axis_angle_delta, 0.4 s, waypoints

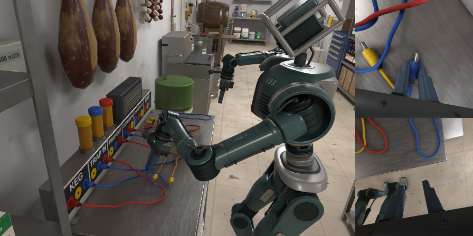R 289 -376 140, 14 1 -99, 0 -100 -1, 32. L 534 119 15, 32 25 -92, 62 -79 0, 17. Base. Camera 273 1003 647, 16 -90 -42, -98 -19 3

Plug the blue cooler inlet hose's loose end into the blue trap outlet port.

right position: 0.0 0.1 0.0; rotation: -0.25 -0.97 -0.03 0.3
left position: 0.3 -0.1 1.2; rotation: -0.42 0.91 0.01 0.3; gripper: 0.0
base: 0.0 0.0 0.0
